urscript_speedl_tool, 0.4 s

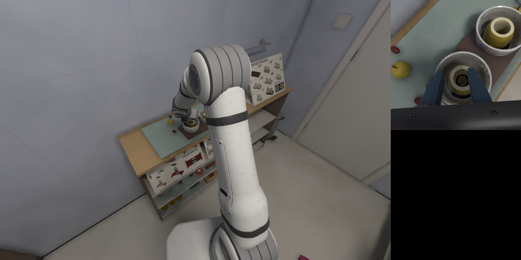R -37 553 668, 12 79 61, 98 0 -20, 34. Camera 1472, 0 70 72, 100 0 0

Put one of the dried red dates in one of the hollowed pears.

speedl(in_tool([-0.110, -0.162, -0.034, -0.38, 0.00, 0.49]), a=5)
rq_move(176)
